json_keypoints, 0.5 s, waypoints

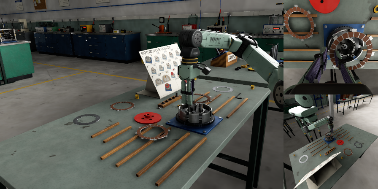R 604 24 129, 0 0 -100, -26 -97 0, 22. Base. Camera 397 964 468, 39 -87 -31, -92 -40 -4
{"arm": {"points": [603.4, 23.9, 249.4, 609.0, 44.2, 129.5, 598.1, 3.8, 129.4]}, "base": [0.0, 0.0, 0.000]}

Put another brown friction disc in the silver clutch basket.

{"arm": {"points": [602.3, 23.6, 212.6, 607.8, 40.0, 92.7, 599.0, 7.7, 92.5]}, "base": [-0.1, -0.1, 0.000]}
